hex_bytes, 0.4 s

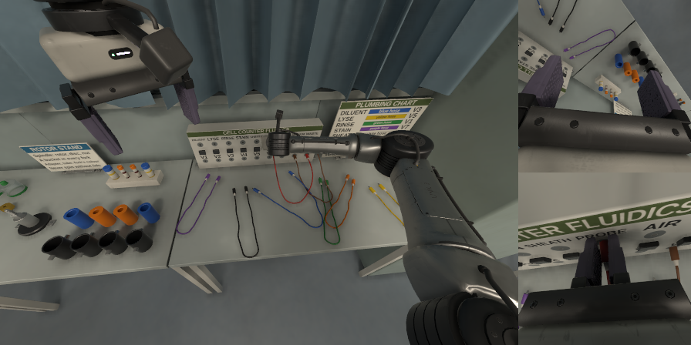R 51 447 587, -8 56 82, 100 0 9, 12. L -144 130 207, 0 100 0, -76 0 -65, 94. Base. Camera 607, 0 74 67, 100 0 0

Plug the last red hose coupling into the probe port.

800800800800800800B59800800800800800800000800800800
